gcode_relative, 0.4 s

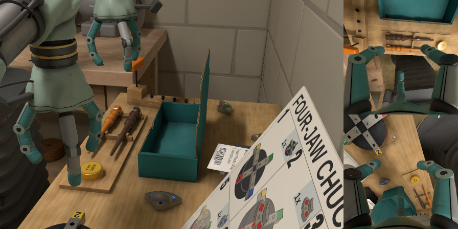R 379 -249 130, -1 0 -100, -39 92 0, 85, tips 0 -56 147, 42 24 147, -42 24 147. L 430 80 183, 5 -4 -100, 39 -92 6, 85, tips 0 56 147, 41 -24 147, -41 -24 147. Camera 519 -728 430, 3 90 -43, 100 -3 2

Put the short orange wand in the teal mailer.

T1 G91 G1 X1.6 Y27.1 Z-11.2 A0.0 B-0.4 C12.4 S63.8
T1 M100 (thumb) 0.0 12.8 0.1
T1 M100 (index) -4.2 -2.6 0.1
T1 M100 (middle) 4.2 -2.6 0.1
T2 G91 G1 X-8.7 Y1.3 Z-21.4 A-1.8 B-1.1 C12.4 S62.3
T2 M100 (thumb) 0.0 -13.4 0.0
T2 M100 (index) -5.6 2.7 0.1
T2 M100 (middle) 5.4 2.9 0.1
